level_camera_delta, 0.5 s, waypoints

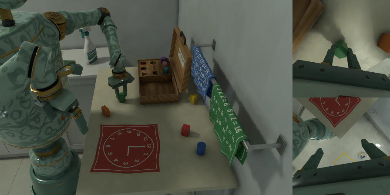R -234 455 500, 9 98 15, 86 0 -51, 110. L -158 765 1039, 0 100 -1, -81 -1 -58, 33. Base. Camera 805, -2 60 80, 100 4 0

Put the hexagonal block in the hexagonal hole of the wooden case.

R500500500 L500492501500500500494 B500500500
